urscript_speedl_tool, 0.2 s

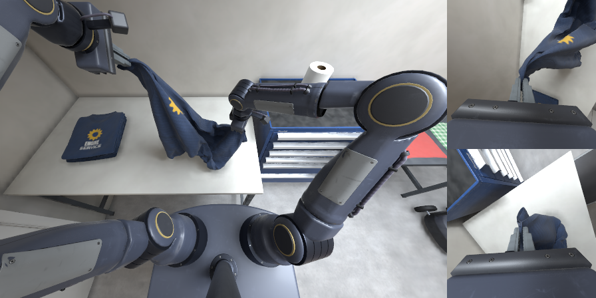R 78 503 428, 9 97 24, -39 26 -88, 7. L -264 206 414, 0 72 70, 0 70 -72, 4. Base. Head 0 57. Camera 1587, 0 84 54, 100 0 0

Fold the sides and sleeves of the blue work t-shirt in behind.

speedl(in_tool([0.115, -0.046, -0.143, 0.12, -0.05, -0.30]), a=5) # right
rq_move(243) # right
speedl(in_tool([-0.035, 0.027, -0.027, -0.09, 0.00, 0.01]), a=5) # left
rq_move(255) # left
set_base([0.000, 0.000, 0.00])
set_head([0.00, 0.00])
